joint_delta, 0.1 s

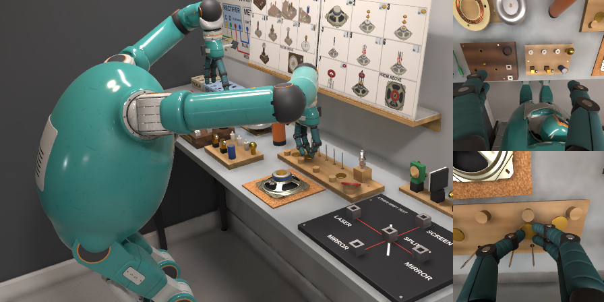R joints 105 66 -75 100 94 -86 -38, 524 -195 866, 0 0 -100, -9 100 0, 10, tips 0 -14 146, 12 14 147, -12 14 147. L joints 124 60 -60 121 -63 101 3, 362 90 1043, -1 0 -100, 0 -100 0, 126, tips 0 75 145, 12 -74 147, -12 -74 147. Torso joints 395. Base. Camera -201 -1517 1527, 31 87 -39, 92 -37 -10

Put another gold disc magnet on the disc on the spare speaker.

R512548512555524485512490t500508497i500493498m500493497 L501500500500500500501500
